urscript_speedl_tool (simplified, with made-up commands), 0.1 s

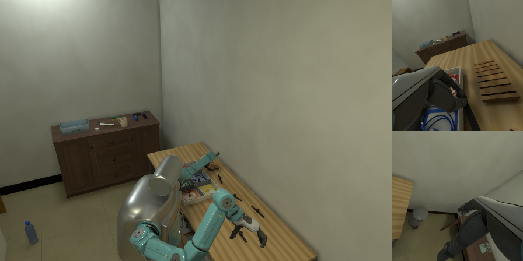R 224 868 751, 0 100 0, 98 0 -22, 96, tips 15 -12 123, 21 106 124, 4 106 125. L 119 1318 1904, 22 94 26, 77 0 -64, 6, tips 15 -33 124, 16 -63 125, 7 -45 64. Base. Camera 1406, 1 46 89, 100 -3 0

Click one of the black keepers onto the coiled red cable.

right: speedl(in_tool([0.000, 0.000, 0.000, 0.00, 0.00, 0.00]), a=5)
right: rq_move(0)
right: set_thumb([0.000, 0.000, 0.000])
right: set_index([0.000, 0.000, 0.000])
right: set_middle([0.000, 0.000, 0.000])
left: speedl(in_tool([-0.109, -0.230, -0.049, -0.32, -0.01, 0.86]), a=5)
left: rq_move(255)
left: set_thumb([0.000, 0.000, 0.000])
left: set_index([0.000, 0.000, 0.000])
left: set_middle([0.000, 0.000, 0.000])
set_base([0.000, 0.000, 0.00])
